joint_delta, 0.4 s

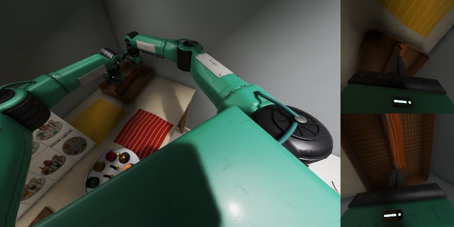R joints 82 16 -88 38 -91 68 -101, 858 -193 847, 23 15 -96, 81 51 28, 2. L joints 86 -1 -99 53 -105 80 -163, 751 -35 847, 24 15 -96, 61 74 27, 2. Torso joints 583. Base. Head -32 57. Camera 117 -38 1360, 46 -29 -84, -53 -85 0

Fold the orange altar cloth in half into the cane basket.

R488506484509495527507498 L474496512492525497487498 B500500500
